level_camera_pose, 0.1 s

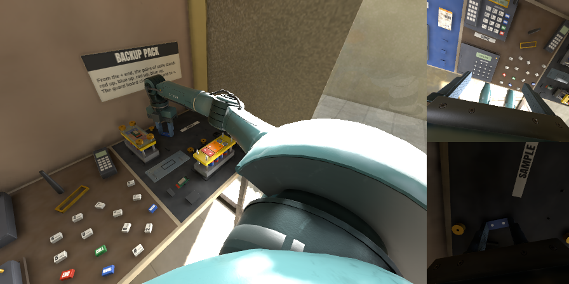R -206 424 584, -1 100 0, 95 1 -32, 43. L -412 156 96, 0 100 0, 60 0 80, 110. Base. Head -53 39. Camera 439, 0 63 77, 100 0 0
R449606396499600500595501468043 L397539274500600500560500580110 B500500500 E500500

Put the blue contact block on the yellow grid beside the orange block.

R449603396499600500595501468033
